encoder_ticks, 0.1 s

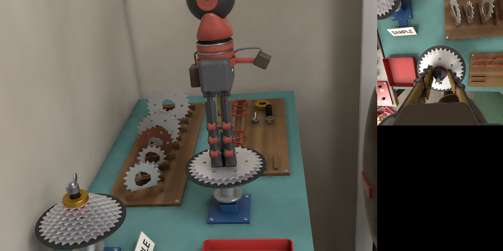R joints -1 -8 55 97 10 35 -2, 470 39 125, 1 10 -99, -9 -99 -10, 41. Torso joints 253. Base. Camera 445 867 577, 9 -90 -43, -99 -4 -12
2033,1961,2678,3155,2167,2443,2027,41,253,0,0,2048

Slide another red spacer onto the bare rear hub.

2034,1962,2677,3155,2166,2445,2026,50,253,0,0,2048
